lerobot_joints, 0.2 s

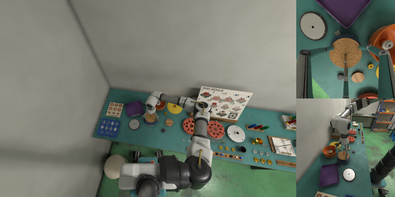R joints 71 27 -97 87 -107 74 -51, 480 -31 87, 1 0 -100, 41 -91 0, 97, tips 0 -52 199, 49 29 199, -48 30 199. Torso joints 488. Base. Camera 44 -7 1226, 48 0 -88, -1 -100 0
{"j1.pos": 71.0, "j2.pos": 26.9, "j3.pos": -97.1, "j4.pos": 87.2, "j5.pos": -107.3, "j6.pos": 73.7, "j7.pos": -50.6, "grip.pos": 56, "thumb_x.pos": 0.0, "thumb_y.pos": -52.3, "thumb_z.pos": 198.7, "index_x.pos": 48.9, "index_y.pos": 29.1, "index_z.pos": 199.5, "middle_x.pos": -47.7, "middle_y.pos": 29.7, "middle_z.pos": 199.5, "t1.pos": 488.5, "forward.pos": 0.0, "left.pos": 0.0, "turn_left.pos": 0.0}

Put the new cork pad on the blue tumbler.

{"j1.pos": 71.0, "j2.pos": 26.9, "j3.pos": -97.2, "j4.pos": 87.1, "j5.pos": -107.2, "j6.pos": 73.6, "j7.pos": -52.1, "grip.pos": 47, "thumb_x.pos": 0.0, "thumb_y.pos": -37.3, "thumb_z.pos": 198.7, "index_x.pos": 24.9, "index_y.pos": 15.1, "index_z.pos": 197.5, "middle_x.pos": -25.7, "middle_y.pos": 14.7, "middle_z.pos": 197.5, "t1.pos": 488.5, "forward.pos": -0.1, "left.pos": -0.1, "turn_left.pos": 0.0}
